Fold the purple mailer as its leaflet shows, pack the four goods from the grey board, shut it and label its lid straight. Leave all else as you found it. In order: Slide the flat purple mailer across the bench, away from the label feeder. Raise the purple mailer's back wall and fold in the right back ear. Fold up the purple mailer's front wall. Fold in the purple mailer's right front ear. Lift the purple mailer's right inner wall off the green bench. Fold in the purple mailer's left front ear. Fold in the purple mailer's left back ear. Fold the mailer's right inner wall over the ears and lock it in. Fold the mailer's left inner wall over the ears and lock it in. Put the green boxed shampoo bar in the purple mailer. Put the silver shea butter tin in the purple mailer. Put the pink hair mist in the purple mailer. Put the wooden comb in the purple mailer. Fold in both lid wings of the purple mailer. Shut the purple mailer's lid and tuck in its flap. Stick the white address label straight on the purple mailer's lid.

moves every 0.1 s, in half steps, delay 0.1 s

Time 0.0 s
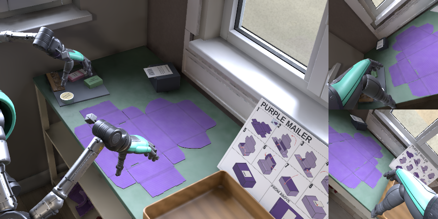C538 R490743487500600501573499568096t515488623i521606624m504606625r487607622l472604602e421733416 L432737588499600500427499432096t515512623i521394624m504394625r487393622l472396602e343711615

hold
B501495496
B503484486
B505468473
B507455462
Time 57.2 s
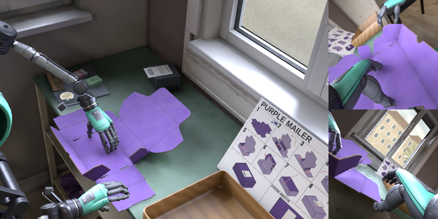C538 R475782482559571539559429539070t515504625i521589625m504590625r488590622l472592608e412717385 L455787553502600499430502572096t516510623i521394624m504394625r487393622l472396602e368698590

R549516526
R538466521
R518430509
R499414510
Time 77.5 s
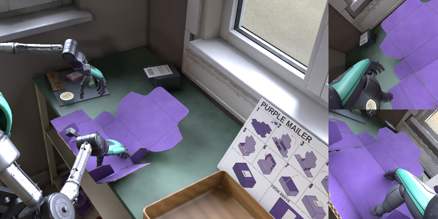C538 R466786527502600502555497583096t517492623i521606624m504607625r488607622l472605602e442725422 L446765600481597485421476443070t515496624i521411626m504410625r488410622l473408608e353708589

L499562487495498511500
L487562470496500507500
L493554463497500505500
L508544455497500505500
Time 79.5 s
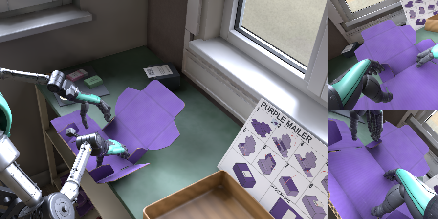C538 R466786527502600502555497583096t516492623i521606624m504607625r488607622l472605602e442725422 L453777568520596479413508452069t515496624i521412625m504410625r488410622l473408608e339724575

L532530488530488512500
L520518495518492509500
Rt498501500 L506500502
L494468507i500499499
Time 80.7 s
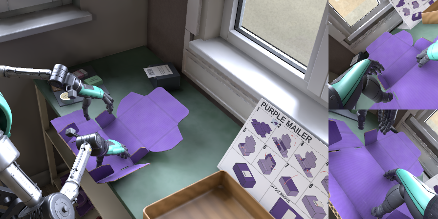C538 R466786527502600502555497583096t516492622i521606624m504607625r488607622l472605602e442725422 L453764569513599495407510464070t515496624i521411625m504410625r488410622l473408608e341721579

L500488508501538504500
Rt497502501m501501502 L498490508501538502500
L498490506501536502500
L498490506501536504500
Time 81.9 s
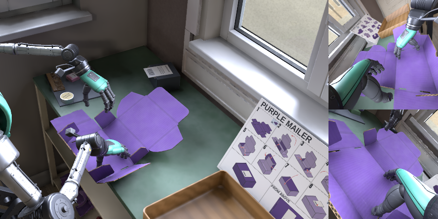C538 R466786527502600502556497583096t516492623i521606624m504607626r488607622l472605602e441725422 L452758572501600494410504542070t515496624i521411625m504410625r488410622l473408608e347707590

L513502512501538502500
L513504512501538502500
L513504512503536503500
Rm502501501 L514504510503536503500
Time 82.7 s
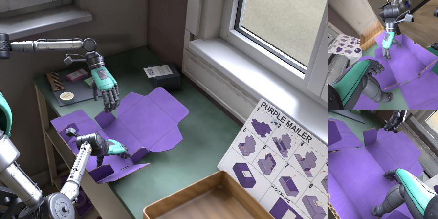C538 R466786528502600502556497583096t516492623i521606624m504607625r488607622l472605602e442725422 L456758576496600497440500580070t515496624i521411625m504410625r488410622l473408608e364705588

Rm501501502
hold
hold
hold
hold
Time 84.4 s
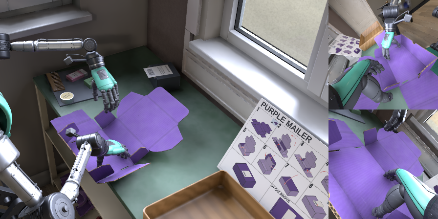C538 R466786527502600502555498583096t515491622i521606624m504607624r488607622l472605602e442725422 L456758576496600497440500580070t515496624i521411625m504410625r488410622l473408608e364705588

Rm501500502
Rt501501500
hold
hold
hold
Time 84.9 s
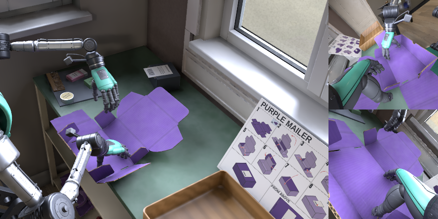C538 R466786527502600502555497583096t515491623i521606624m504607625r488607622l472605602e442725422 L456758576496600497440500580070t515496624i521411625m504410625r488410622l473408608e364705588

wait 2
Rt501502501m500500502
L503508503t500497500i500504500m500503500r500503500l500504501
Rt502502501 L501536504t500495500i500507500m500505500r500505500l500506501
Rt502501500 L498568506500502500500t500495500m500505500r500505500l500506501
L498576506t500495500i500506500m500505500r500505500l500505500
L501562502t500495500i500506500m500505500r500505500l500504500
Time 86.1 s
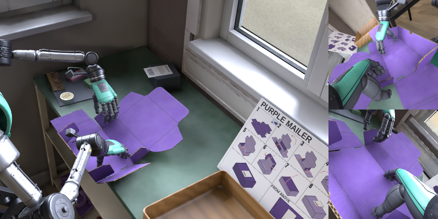C538 R466786527502600502555497584096t515491623i521606624m504606626r488607622l472605602e442725422 L455773576496600497441500581050t515487624i521423625m504421625r488420622l473419610e366709584

Lt500496500i500504500m500505500r500505500l500504500
Rm500499500 Lt500496500i500504500m500505500r500505500
Lt500496500i500504500m500505500r500505500l500503500
Rt503502500 Lt500496500i500504500m500505500r500505500l500504500
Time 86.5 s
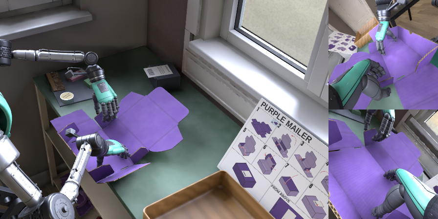C538 R466786527502600502555497584096t515491623i521606624m504606625r488607622l472605602e442725422 L455773576496600497441500581039t515482624i521428625m504427625r488427622l473424609e366710584

Rt503502501m500500501 Lt500496500i500504500m500505500r500505500
Lt500496500i500504500m500505500r500505500l500504500
Lt500495500i500504500m500505500r500505500l500504500
Lt500495500i500504500m500505500r500505500l500505500
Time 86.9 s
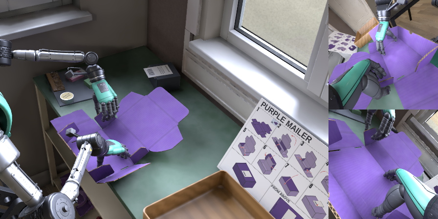C538 R466786527502600502555498584096t515491623i521606624m504607624r488607622l472605602e442725422 L455773576496600497441500581027t515477624i521434625m504434626r488434622l473429609e366709584

Rm500499502 Lt500495500i500504500m500505500r500505500l500505500
Rt503501500 Lt500495500i500504500m500506500r500505500l500505500
Lt500495500i500504500m500506500r500505500l500506500
Lt500495500i500504500m500506500r500505500l500506500
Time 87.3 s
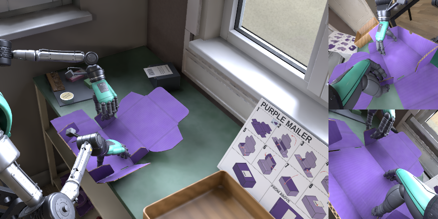C538 R466786527502600502555497584096t515491623i521606624m504606625r488607622l472605602e442725422 L455773576496600497441500581017t515471624i521438625m504440626r488439622l473434610e366709584

Lt500495500i500504500m500506500r500505500l500506500
Rm499499502 Lt500495500i500504500m500506500r500505500l500506500
Lt500495500i500504500r500505500l500506500
Li500504500l500505500
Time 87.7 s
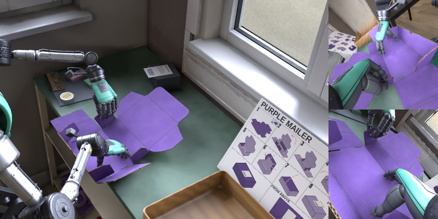C538 R466786527502600502555497584096t515491623i521606624m504606625r488607622l472605602e442725422 L455773576496600497441500581005t515465625i521443625m504447626r488446622l473442610e366709584

Lt500500499i500505500m500501499
L500502500502500499500t500493498i500502499m500503498l500504500e494496507
L489504487509500488500t502481494i499506497m501506497r500503499l500505500e461502514
L477508471516500477500t503471488i499511494m501509496r500504498e426512520
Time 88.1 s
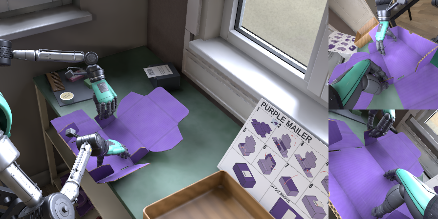C538 R466786527502600502554497584096t515491623i521606624m504606625r488607622l472605602e442725422 L455773576496600498441500581001t515465624i521448625m504448626r488448622l472447610e365709584

L469514461520500472500t504469486i499513494m501511495r501506497
L469520461522500471500t504471486
L473528462520500472500r501504498
L477536463520500472500i498514493r500502499l500501499
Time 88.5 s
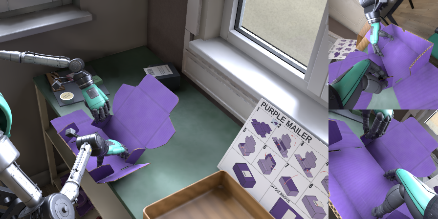C538 R466786527502600502554497584096t515491623i521606624m504606626r488607622l472605602e442725422 L451774571516598512441499581000t515461624i522449624m504449626r488450621l472451610e350711587

L485544465520500472500l501501499
L492546467517500474500
L498546477510500484500t500471486i492516492m500507497
Rm500499501 L501546490
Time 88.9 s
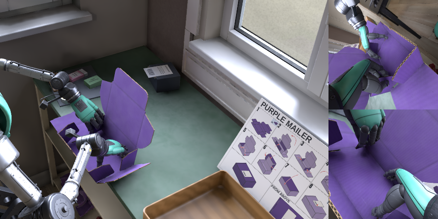C538 R466786527502600502554497584096t515491623i521606624m504607626r488607622l472605602e442725422 L448779564536589527441500581000t519461624i528448625m505452624r488452620l473452609e339714586

L503546497m500504498
L501546502t499474488i495521490
Rl499502499 L499544504t500473487i496517493m501506497
Rl499502499
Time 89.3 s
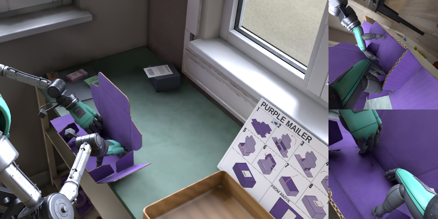C538 R466786527502600502555497584096t515492623i521606624m503608625r488606622l473603603e442725422 L449782562540587529441501580000t518459623i522444626m504452624r488452620l473452609e339716584

Rm501496501l499502499
hold
Rl499503498 L497542505
Rm501495501
Rl498503498
Rl498504498
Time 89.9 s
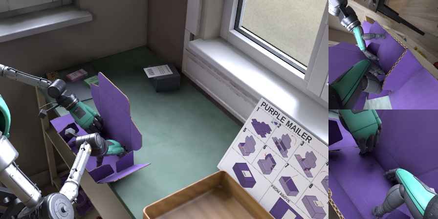C538 R466786527502600502555498584096t515492623i521606624m504608625r488606622l473603603e442725422 L449783562540587529441501580000t518458622i522443626m505452625r488452620l473452609e339716584

Rm501494501
hold
Rl497504497
Rm501493502
Rl497505497
Rm502492502
hold
Rm502491502
Rl497506496
hold
Rm502490502
Rl496506496
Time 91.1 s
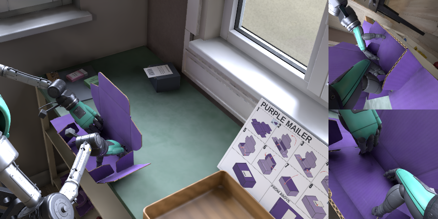C538 R466786527502600501555498583096t515492623i521606624m504608625r488606622l473603603e442725423 L449783562540587529441501580000t518458622i522443626m505452625r488452620l473452609e339716584

Rm502489502l496507496
hold
hold
R497484495t501511503i500491502m500491501r500496500l498501500
R493442494497500503500t500515502i500485502m500489501r500491500l499495503
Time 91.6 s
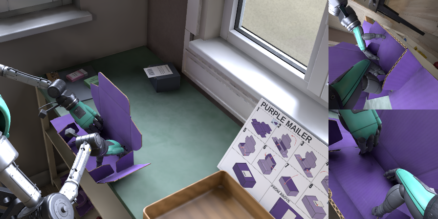C538 R466786527502600501555498583096t516493623i521606624m505606625r488606622l472605602e442725422 L449783562540587529441501580000t518458622i522443626m505452625r488452620l473452609e339716584

R494406500502500501500t499515501i500485501m499489500r500489500l501490506
R490398499507500498500i500489500m499489500r500489500
R486402496515500492500t499507500i500490500m500489500r500489500l501492504
R485410494523500485500t499500500i500496500m500489500r500489500l501492503e501482457
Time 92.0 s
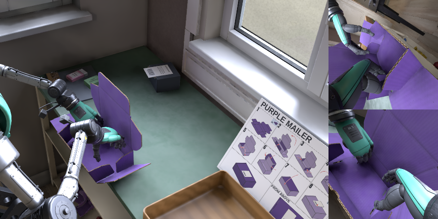C538 R463767526503600505555494583064t516509625i521588626m504590626r488593622l472597606e444723419 L449783562540587528441501580000t518458622i522443626m505452624r488452620l473452609e339716584

R488414499526502482500t500500499i500496500m500495500r500490500l501491502e496486462
R495418509526504480500t500500499i500496500m500496500r500496500l500495501e492494475
R511420528526510482500t500503500r500497500l499498500e493506502
R528428543523512485500t500508500i500496500m500496499l499498499
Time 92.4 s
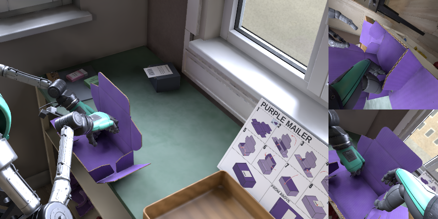C538 R461749526517596522555472579056t515511624i521581626m504582626r488583622l474584611e443720412 L449783562540587528441501580000t518458622i522443626m505452624r488452620l473452609e339716584

R541458546513508491500t502525496i500488498m500492498
R551494543505504497500t500501500i500501500m500500499
R554512539t500493500i500504500m500502500
R554514539m500504501
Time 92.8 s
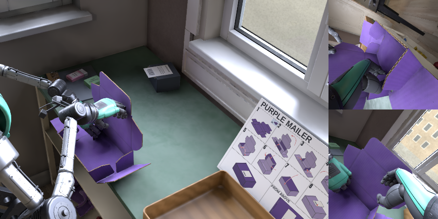C538 R469741535523593529557463573039t516523623i521576625m504578624r488581622l473582610e444722418 L449783562540587528441501580000t518458622i522443626m505452624r488452620l473452609e339716584

R554514539
R552516537
R534512526
R516506509500498500500
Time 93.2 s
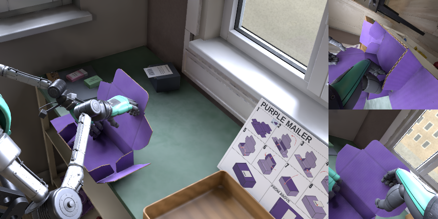C538 R478743542523593529557463573051t515514624i521580625m504579625r488579622l473582609e447722425 L449783562540587528441501580000t518458622i522443626m505452624r488452620l473452609e339716584

R504502486500486500500m500502500r499502500
R498500468498472499500
R497500458498464501500m500501500r499503499 L495542505
R497502456498462501500
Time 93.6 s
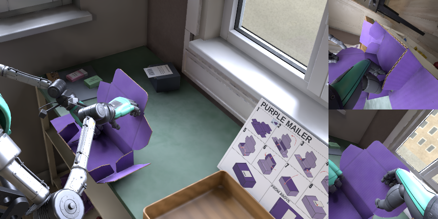C538 R478743536519593532544463582052t515513624i521580625m504581625r487580621l473582609e450716417 L449783562540587528441501580000t518458622i522443626m505452624r488452620l473452609e339716584

R497500458498462501500m500499500
R495500457498460501500r500501500e530424442
R493500457497460503500r500499501
R495500455497462503500l499501500
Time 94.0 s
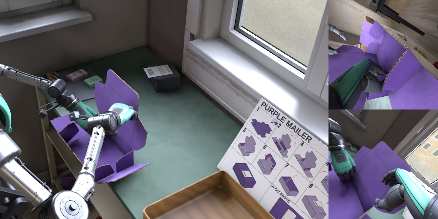C538 R476742528511593534524464590052t515513624i521580625m504580625r487582621l473582609e454706407 L449783562540587528441501580000t518458622i522443626m505452624r488452620l473452609e339716584

R495500455497462503500l500501500
R499500456499462504500
R506504454501462504500
R513508450503462503500
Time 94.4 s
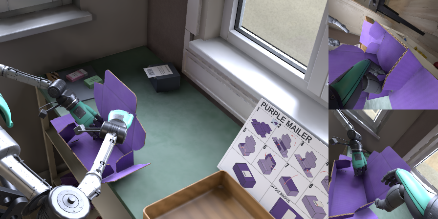C538 R475742518501594535500465594052t515513624i521580625m504580625r487581622l473583609e457693399 L449783562540587528441501580000t518458622i522443626m505452624r488452620l473452609e339716584

R523510446505462503500
R532514444507462504500
R541518441509464505500
R548522438509464505500e501514511
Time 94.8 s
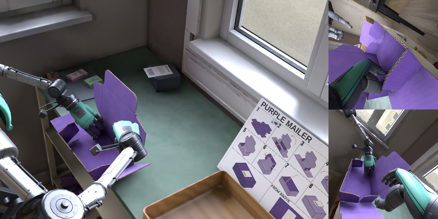C538 R479744506490592537477461589052t515513624i521580625m504580625r487581622l473583609e455692395 L449783562540587528441501580000t518458622i522443626m505452624r488452620l473452609e339716584

R554524438511464505500e506518522
R558526437511464505500e512522534
R558530437511466505500
R553528440509468505500
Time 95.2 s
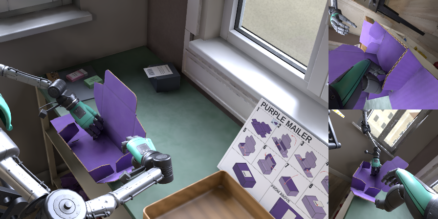C538 R489748492478588541457453577052t515513624i521580625m504580625r487581622l473583609e456696399 L449783562540587528441501580000t518458622i522443626m505452624r488452620l473452609e339716584

R535520464505478503500
R515510490
hold
hold
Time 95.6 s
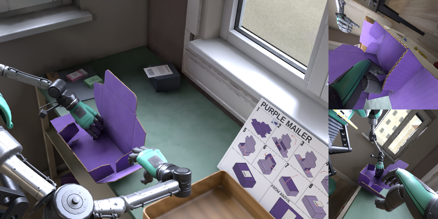C538 R494751485471586542449449569052t515513624i521580625m504580625r487581622l473583609e458699406 L449783562540587528441501580000t518458622i522443626m505452624r488452620l473452609e339716584

hold
R505504503
R507504504
R507504506
hold
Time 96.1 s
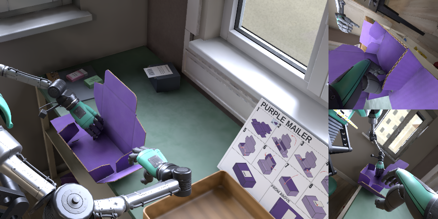C538 R494751485471587541449450570052t515513624i521580625m504580625r487581622l473583609e458699407 L449783562540587528441501580000t518458622i522443626m505452624r488452620l473452609e339716584

hold
R505504503
R508510502
R520538495499500502500 L495538505
R532566488501500502500 L495534505
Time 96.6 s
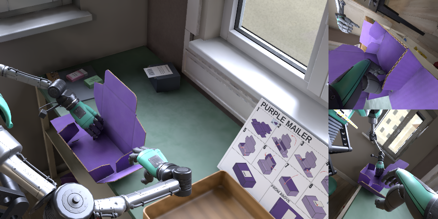C538 R494751486471587541449450570052t515513624i521580625m504580625r487581622l473583609e459699407 L449783562540587528441501580000t518458622i522443626m505452624r488452620l473452609e339716584

R529580493503500505500
R517578505503500503500
R499562518503500503500
R486542527503500503500
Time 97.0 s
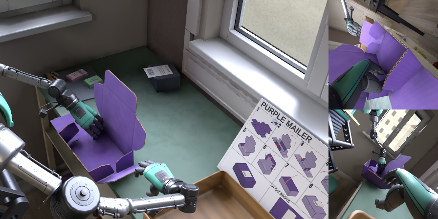C538 R499765484469585543450447569052t515513624i521580625m504580625r487581622l473583609e460705419 L449782562540587528441501581000t518458622i522443626m505452625r488452620l473452609e339716584

R478508536
R477478541e495496465
R474462543e497488458
R471462546
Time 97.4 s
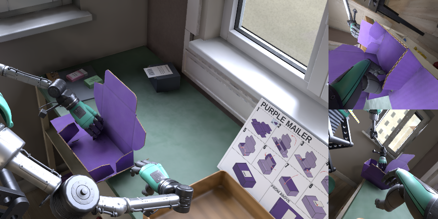C538 R494768490468584544450446568052t515513624i521580625m504580625r487581622l473583609e459708420 L449782562540587528441501581000t518458622i522443626m505452625r488452620l473452609e339716584

R471466548
R470472550
R468478551500500500500m500501500
R467486553498500499500
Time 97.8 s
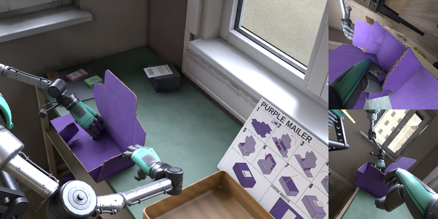C538 R488760500469584544450446568052t515513624i521580625m504580625r487581622l473583609e458706415 L449782562540587528441501581000t518458622i522443626m505452625r488452620l473452609e339716584

R465492555
R464498557498500499500
R465510555496500499500e502506515
R470524550493500496500
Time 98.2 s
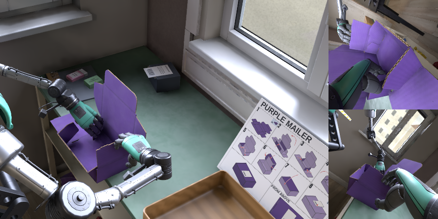C538 R480758510469585543450447568052t515513624i521580625m504580625r487581622l473583609e457708416 L449782562540587528441501581000t518458622i522443626m505452625r488452620l473452609e339716584

R476540543488500493500
R480550536484500490500
R484546529477500484500
R487534524474500481500
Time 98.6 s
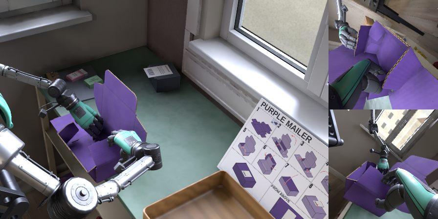C538 R474764519473589537447455572053t515513624i521581625m504581625r487581622l473583609e458709421 L449782562540587528441501581000t518458622i522443626m505452625r488452620l473452609e339716584

R494522515481500487500
hold
R501510504496500499500
Rm500502502
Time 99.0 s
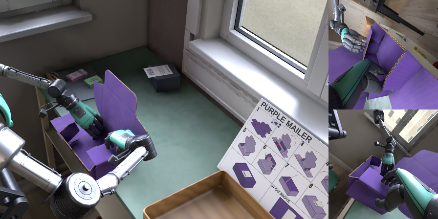C538 R472768521482595526444468576051t515513624i521580625m504579624r487581622l473583609e459708423 L449782562540587528441501581000t518458622i522443626m505452625r488452620l473452609e339716584

Rm500503502
Ri500501501 L503504503500500500500
Rm499505503
hold
